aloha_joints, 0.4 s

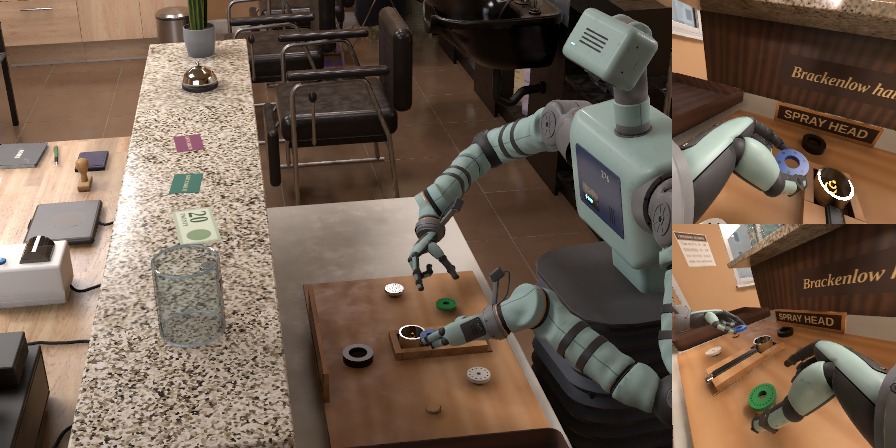R joints 21 63 -33 123 93 -34 43, 399 -120 844, -25 78 -58, 95 30 0, 51, tips 13 -4 104, 13 83 105, 5 37 62. L joints 21 41 -33 130 21 -69 130, 481 106 863, 39 -72 -57, -88 -48 0, 23, tips 13 -13 104, 13 -61 106, 5 -37 55. Torso joints 200. Camera 950 1541 1853, -18 -88 -45, -98 21 -3
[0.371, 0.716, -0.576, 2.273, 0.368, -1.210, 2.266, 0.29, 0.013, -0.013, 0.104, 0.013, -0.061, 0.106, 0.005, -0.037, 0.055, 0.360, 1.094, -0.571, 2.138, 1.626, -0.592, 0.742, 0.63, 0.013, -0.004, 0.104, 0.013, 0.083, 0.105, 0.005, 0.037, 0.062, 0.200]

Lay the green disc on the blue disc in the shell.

[0.391, 0.720, -0.604, 2.263, 0.385, -1.167, 2.227, 0.10, 0.014, -0.021, 0.103, 0.013, -0.055, 0.104, 0.005, -0.037, 0.055, 0.359, 1.094, -0.571, 2.139, 1.626, -0.592, 0.742, 0.63, 0.013, -0.004, 0.104, 0.013, 0.082, 0.105, 0.005, 0.037, 0.062, 0.200]
